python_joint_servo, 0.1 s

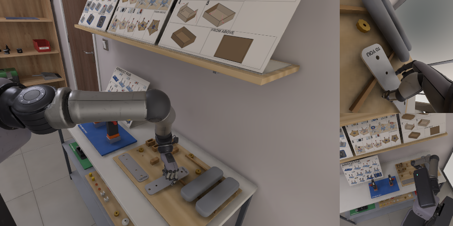R joints 111 76 21 90 86 79 -31, 266 -474 25, -13 16 -98, -76 -65 -1, 33, tips 13 7 105, 13 68 105, 6 37 55, -9 34 50. Torso joints 820. Base. Camera -325 -523 655, 88 9 -47, 13 -99 5
arm.servo_j([1.942, 1.326, 0.372, 1.579, 1.505, 1.382, -0.537])
arm.gripper.move(0.033)
arm.move_thumb(0.013, 0.007, 0.105)
arm.move_index(0.013, 0.068, 0.105)
arm.move_middle(0.006, 0.037, 0.055)
arm.move_ring(-0.009, 0.034, 0.050)
torso.move(0.820)
base.move(0.000, 0.000, 0.000)

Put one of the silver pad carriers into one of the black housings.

arm.servo_j([2.002, 1.358, 0.363, 1.607, 1.477, 1.435, -0.544])
arm.gripper.move(0.018)
arm.move_thumb(0.014, 0.028, 0.102)
arm.move_index(0.015, 0.047, 0.101)
arm.move_middle(0.006, 0.037, 0.053)
arm.move_ring(-0.009, 0.034, 0.049)
